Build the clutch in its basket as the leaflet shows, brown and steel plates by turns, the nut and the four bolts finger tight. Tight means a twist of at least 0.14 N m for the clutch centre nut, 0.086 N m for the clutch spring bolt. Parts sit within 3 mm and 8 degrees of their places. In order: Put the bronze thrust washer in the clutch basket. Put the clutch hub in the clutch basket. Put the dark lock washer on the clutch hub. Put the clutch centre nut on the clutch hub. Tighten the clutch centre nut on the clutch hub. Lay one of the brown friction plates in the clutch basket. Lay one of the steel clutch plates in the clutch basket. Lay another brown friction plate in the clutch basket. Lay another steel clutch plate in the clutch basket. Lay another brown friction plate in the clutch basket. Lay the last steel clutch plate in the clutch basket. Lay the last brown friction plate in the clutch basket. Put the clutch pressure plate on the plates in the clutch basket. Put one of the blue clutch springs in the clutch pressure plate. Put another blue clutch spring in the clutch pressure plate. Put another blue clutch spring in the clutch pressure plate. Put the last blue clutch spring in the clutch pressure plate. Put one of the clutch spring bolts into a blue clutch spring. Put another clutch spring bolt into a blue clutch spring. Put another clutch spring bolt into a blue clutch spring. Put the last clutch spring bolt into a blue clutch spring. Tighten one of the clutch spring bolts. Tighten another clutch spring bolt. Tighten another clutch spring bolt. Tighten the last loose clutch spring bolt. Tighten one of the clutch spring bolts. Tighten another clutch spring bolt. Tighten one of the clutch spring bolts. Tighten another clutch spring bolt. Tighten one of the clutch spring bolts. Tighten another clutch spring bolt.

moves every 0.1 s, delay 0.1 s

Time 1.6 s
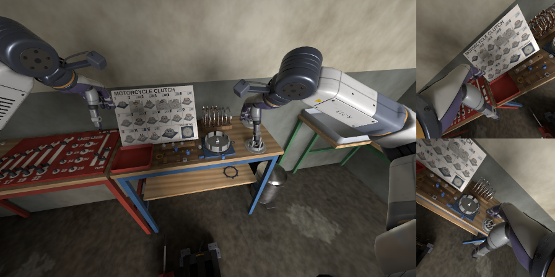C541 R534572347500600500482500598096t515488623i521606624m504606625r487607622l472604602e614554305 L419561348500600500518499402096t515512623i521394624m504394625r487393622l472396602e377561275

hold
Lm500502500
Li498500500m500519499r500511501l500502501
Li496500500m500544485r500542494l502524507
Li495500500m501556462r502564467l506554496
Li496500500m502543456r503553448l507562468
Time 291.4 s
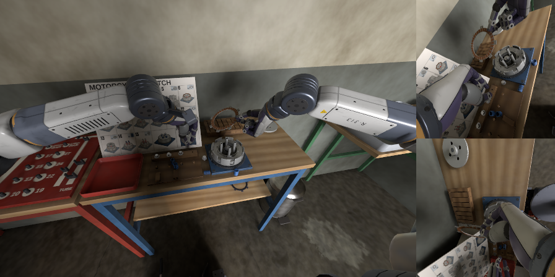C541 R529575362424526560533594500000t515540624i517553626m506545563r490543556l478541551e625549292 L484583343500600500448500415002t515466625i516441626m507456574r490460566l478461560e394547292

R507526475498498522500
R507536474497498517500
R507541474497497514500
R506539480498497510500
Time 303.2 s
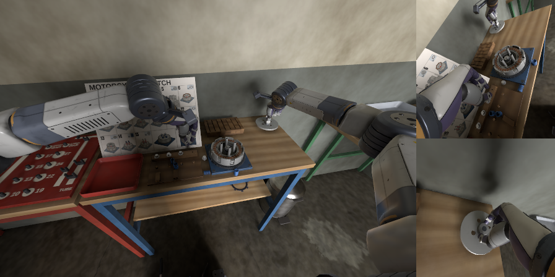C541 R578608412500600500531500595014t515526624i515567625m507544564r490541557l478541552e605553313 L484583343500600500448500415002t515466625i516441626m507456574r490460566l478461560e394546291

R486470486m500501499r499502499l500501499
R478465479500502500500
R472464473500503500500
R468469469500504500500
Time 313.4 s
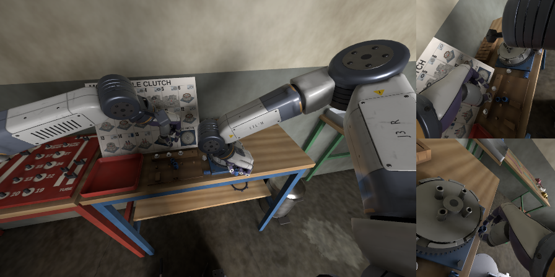C541 R527611333501600501599499517008t515531624i515564625m507544575r490540566l479539559e572524321 L470583342500600500448500415003t515467625i516440625m507456574r490460566l478461560e384547283

Rt500504500i500496500
Rt500501500i500499500
Rt501504498i501496498m500500498r500500499l500500499
Rt501507498i501493498m500500497r500500497l500500497
Rt501507498l501500497
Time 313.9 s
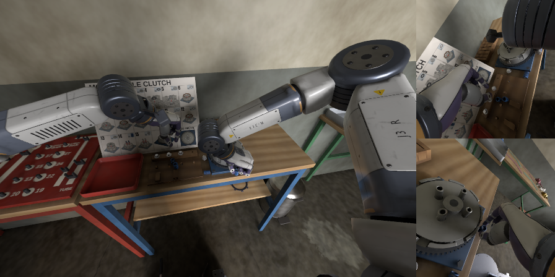C541 R527611333501600501599499517005t515533624i515562625m507544574r490540566l479539559e572524321 L470583342500600500448500415003t515467625i516440625m507456574r490460566l478461560e384547283

Rt501507498i501493498m500500497r500500497
Rt500507498m500500497r500500497l501501498
Rm500500497l501500498
Rt500508498i501493498m500500497r500500497l500500498
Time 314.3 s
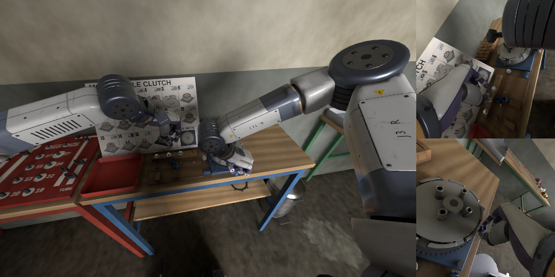C541 R527611333501600501599499517004t515534624i516561625m507544570r490540562l479540556e572524321 L470583342500600500448500415003t515467625i516440625m507456574r490460566l478461560e384547283

Rm500500497r500500497l500500498
Rt501508498m500500497l500500498
hold
Rm500500497r500501498l500501498
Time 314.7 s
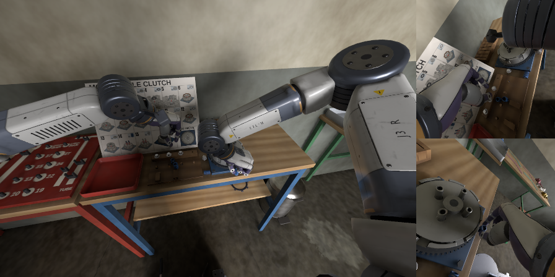C541 R527611333501600501599499517004t515534624i516561625m507544566r490540559l479540553e572524321 L470583342500600500448500415003t515467625i516440625m507456574r490460566l478461560e384547283

hold
hold
Rm500501498r500501499l500501499
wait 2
R500497500r499501499
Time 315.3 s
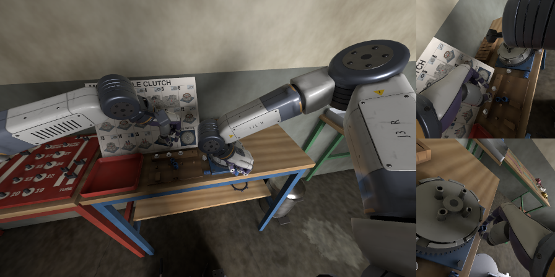C541 R527611333501600501599499517004t515534624i516561625m507545563r490541557l478541551e572524321 L470583342500600500448500415003t515467625i516440625m507456574r490460566l478461560e384547283

R500493500
R500487501
R499480501
R498469503
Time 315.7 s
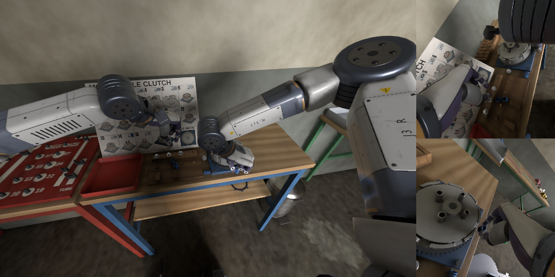C541 R527606333500600501599499517004t515534624i516561625m507545563r490542556l478541551e573521320 L470583342500600500448500415003t515467625i516440625m507456574r490460566l478461560e384547283

R498461506
R495454512e502478488
R492457519499499500500e493473487
R487474530e482481493
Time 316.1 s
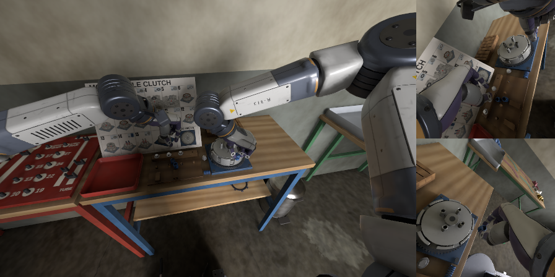C541 R525589338500600500598500518004t515534624i516561625m507545563r490542556l478541551e573513315 L470583342500600500448500415003t515467625i516440625m507456574r490460566l478461560e384547283

R485493538e478496502
R490507527
R496512512
R500508501
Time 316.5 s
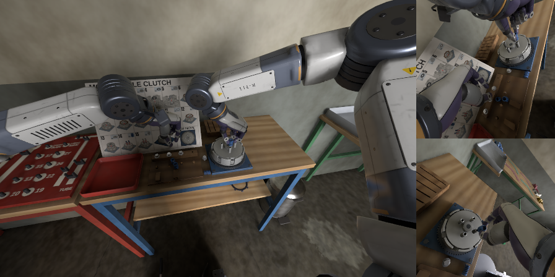C541 R521589348501600499598500518004t515534624i516561625m507545563r490542556l478541551e567513316 L470583342500600500448500415003t515467625i516440625m507456574r490460566l478461560e384547283

hold
R500500499
hold
hold
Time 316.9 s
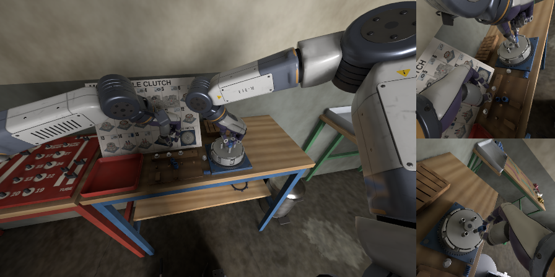C541 R521590348501600500598499518004t515534624i516561625m507545563r490542556l478541551e567513317 L470583342500600500448500415003t515467625i516440625m507456574r490460566l478461560e384547283

hold
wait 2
R500501500
R500503499501500499500
R500504499
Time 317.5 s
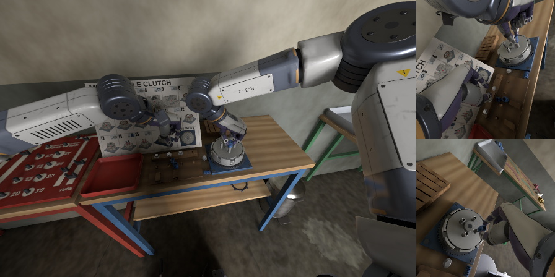C541 R521590348501600500598499518004t515534624i516561625m507545563r490542556l478541551e566513317 L470583342500600500448500415003t515467625i516440625m507456574r490460566l478461560e384547283

hold
R500502500
R500502500
R500503500
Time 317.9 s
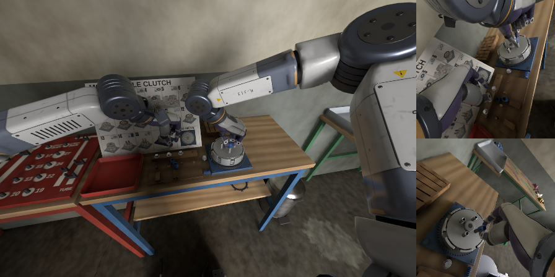C541 R521591348501600501598498518004t515534624i516561625m507545563r490542556l478541551e566513317 L470583342500600500448500415003t515467625i516440625m507456574r490460566l478461560e384547283

R500503500
R500504500
R500505500
R500506500
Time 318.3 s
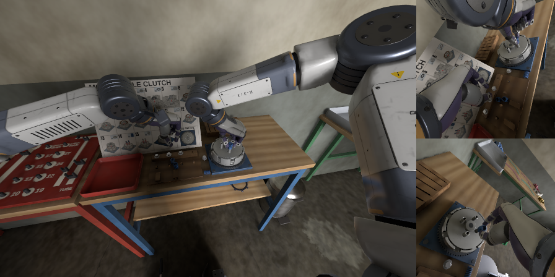C541 R521593348501600501598499518004t515534624i516561625m507545563r490542556l478541551e566514318 L470583342500600500448500415003t515467625i516440625m507456574r490460566l478461560e384547283

R500506500
R500506500
R500505500
R500505500
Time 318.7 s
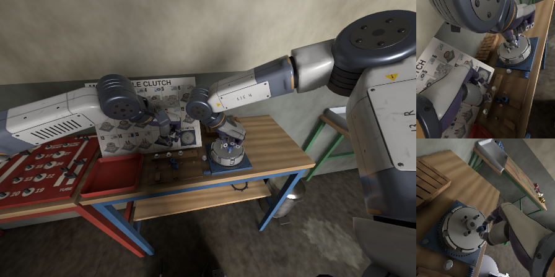C541 R521595348501600501598499518004t515534624i516561625m507545563r490542556l478541551e566515318 L470583342500600500448500415003t515467625i516440625m507456574r490460566l478461560e384547283

R500505500
R500504500
hold
hold
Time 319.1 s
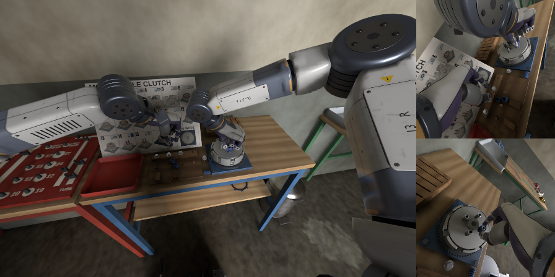C541 R521597348501600501598498518004t515534624i516561625m507545563r490542556l478541551e565516319 L470583342500600500448500415003t515467625i516440625m507456574r490460566l478461560e384547283

hold
Rt500504499i500496499
Rt501500500i500499500
Rt500498500i500502500
Rt500496500i500504500
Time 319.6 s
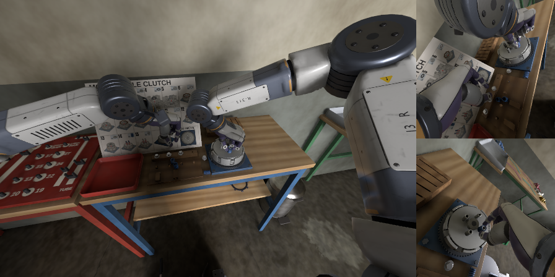C541 R521597348501600501598498518006t515533624i515562625m507545563r490542556l478541551e565516319 L470583342500600500448500415003t515467625i516440625m507456574r490460566l478461560e384547283

Ri500504500
Rt500496500m500500501r500500501l500500501
Rt500497500m500499505r500500503l500500503
Rm500498507r500499503l500499503
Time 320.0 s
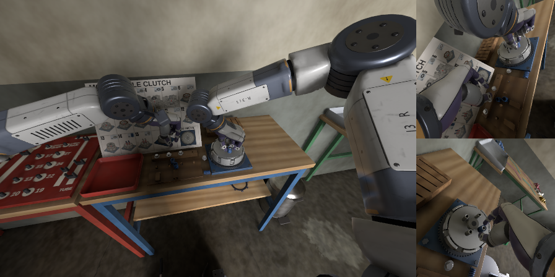C541 R521597348501600501598498518012t515528624i515566625m507545564r490542557l478541552e565516319 L470583342500600500448500415003t515467625i516440625m507456574r490460566l478461560e384547283

Rm499498507r500499507l501498506
Rt500499500m499498504r500500504l501499503
R500499500m500499503r500500504l500500503
R500498500m500500502r500500502l500500502
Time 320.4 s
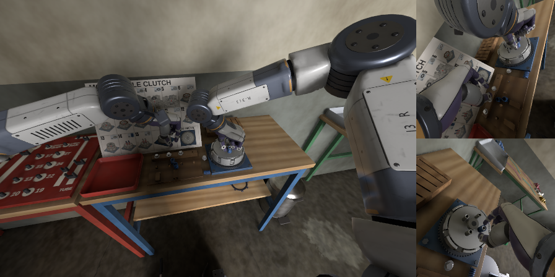C541 R521597348501600501598498518012t515527624i515566625m506542571r490541563l478540557e565516319 L470583342500600500448500415003t515467625i516440625m507456574r490460566l478461560e384547283

R500496500m500500502r500500502
R500493500m500501502r500500502
R500491500l501500501
R500489500r500499501
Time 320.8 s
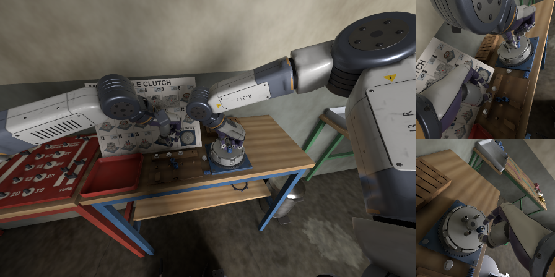C541 R521595348501600501598499518012t515527624i515566625m506542573r490541565l478540558e566515318 L470583342500600500448500415003t515467625i516440625m507456574r490460566l478461560e384547283

R500491500m500501501
Rl500499501
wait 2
R500500500
hold
